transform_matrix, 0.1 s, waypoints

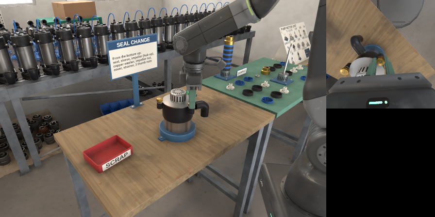R 408 -230 158, 0 0 -100, -9 100 0, 22. Camera 400 492 534, 13 -86 -49, -99 -15 -1
matrix: -0.996 -0.090 -0.001 0.408 -0.090 0.996 -0.003 -0.230 0.001 -0.003 -1.000 0.158; gripper: 0.022

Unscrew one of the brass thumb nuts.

matrix: -0.868 -0.497 -0.001 0.408 -0.497 0.868 -0.002 -0.229 0.002 -0.001 -1.000 0.158; gripper: 0.000
